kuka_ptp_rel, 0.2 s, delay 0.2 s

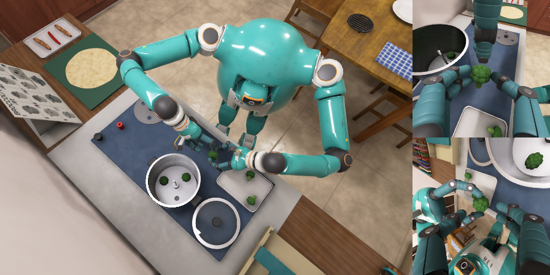R joints 78 69 -44 112 -69 72 -27, 443 -101 249, 4 60 -80, -4 -79 -61, 53, tips 0 -36 146, 12 35 147, -12 35 146. L joints 71 42 -41 104 -83 63 -117, 445 -61 213, -4 -80 -59, -100 5 0, 33, tips 0 26 145, 12 -27 146, -12 -22 146. Torso joints 466. Base. Camera 731 -32 1028, -39 -10 -92, -33 94 4

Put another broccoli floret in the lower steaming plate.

R: PTP_REL {A1 -0.34, A2 -0.83, A3 -0.89, A4 1.09, A5 -2.43, A6 -1.52, A7 1.45}
R: GRIP(53.9)
L: GRIP(17.7)
